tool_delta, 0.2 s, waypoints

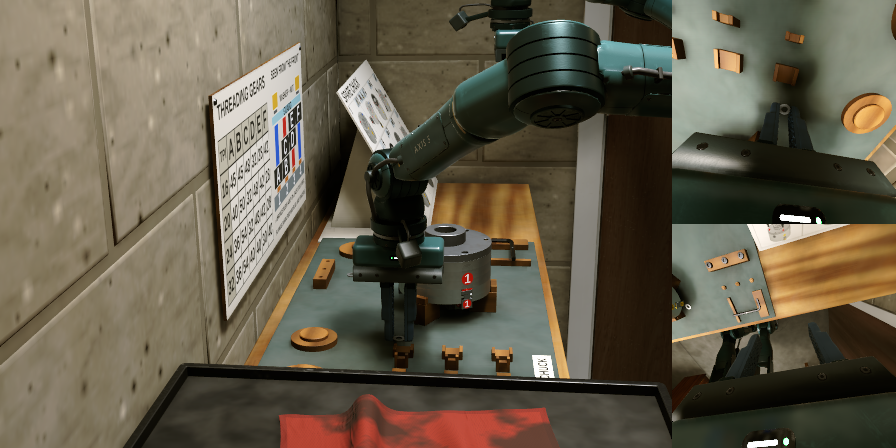R 278 265 1512, 0 100 -1, 15 1 99, 66. L 69 481 1088, 0 100 0, -99 0 15, 14. Base. Camera 505, -1 30 96, 100 3 0

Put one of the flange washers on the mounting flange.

R500500500 L501499484500500500487 B500500500
